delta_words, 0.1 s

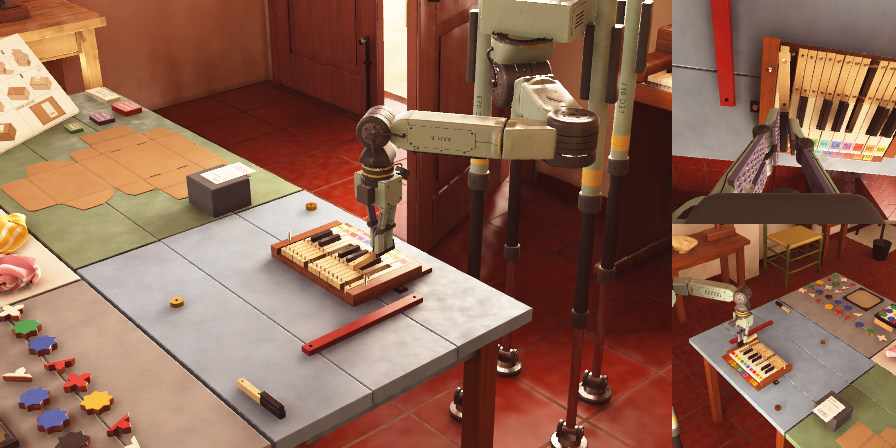R 59 902 1720, 0 100 1, -71 0 70, 10. Base. Camera 999, -1 45 89, 100 3 0

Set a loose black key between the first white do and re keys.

R left 9 down 11 near 5 tipnear 1 cw 7 close 10 B500500500
